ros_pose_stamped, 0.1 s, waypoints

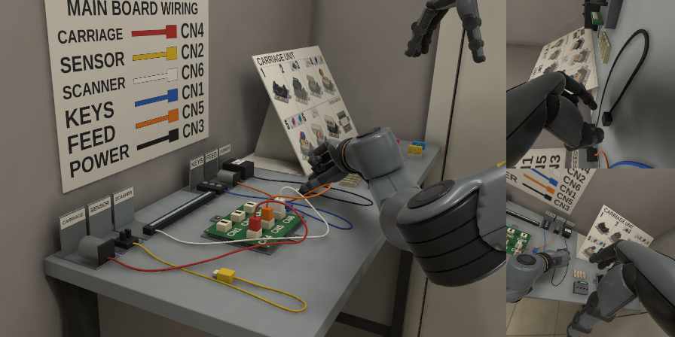R 505 12 310, 0 0 -100, 100 0 0, 96, tips 17 -13 122, 29 106 124, 6 107 125, -18 107 121. L 722 90 35, 72 27 -64, -52 82 -23, 17, tips 17 -23 123, 26 -70 124, 6 -43 75, -13 -40 67. Base. Camera 49 827 378, 72 -62 -31, -65 -76 3
right_pose: {position: {x: 0.5050, y: 0.0121, z: 0.3098}, orientation: {x: -0.708, y: -0.707, z: 0.000, w: 0.001}}
right_gripper: {position: 0.0960}
right_thumb: {thumb_x: 0.0168, thumb_y: -0.0127, thumb_z: 0.1219}
right_index: {index_x: 0.0291, index_y: 0.1059, index_z: 0.1235}
right_middle: {middle_x: 0.0056, middle_y: 0.1070, middle_z: 0.1246}
right_ring: {ring_x: -0.0180, ring_y: 0.1068, ring_z: 0.1211}
left_pose: {position: {x: 0.7216, y: 0.0900, z: 0.0348}, orientation: {x: -0.296, y: 0.856, z: 0.013, w: 0.423}}
left_gripper: {position: 0.0171}
left_thumb: {thumb_x: 0.0169, thumb_y: -0.0231, thumb_z: 0.1233}
left_index: {index_x: 0.0256, index_y: -0.0699, index_z: 0.1245}
left_middle: {middle_x: 0.0056, middle_y: -0.0435, middle_z: 0.0745}
left_ring: {ring_x: -0.0131, ring_y: -0.0403, ring_z: 0.0665}
base: {forward: 0.0000, left: 0.0000, turn_left: 0.000}

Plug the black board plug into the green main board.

right_pose: {position: {x: 0.5049, y: 0.0118, z: 0.3105}, orientation: {x: -0.708, y: -0.707, z: 0.000, w: 0.001}}
left_pose: {position: {x: 0.7203, y: 0.0899, z: 0.0216}, orientation: {x: -0.296, y: 0.856, z: 0.012, w: 0.423}}
left_gripper: {position: 0.0182}
left_thumb: {thumb_x: 0.0170, thumb_y: -0.0230, thumb_z: 0.1233}
left_index: {index_x: 0.0260, index_y: -0.0697, index_z: 0.1245}
left_middle: {middle_x: 0.0056, middle_y: -0.0435, middle_z: 0.0746}
left_ring: {ring_x: -0.0133, ring_y: -0.0404, ring_z: 0.0658}
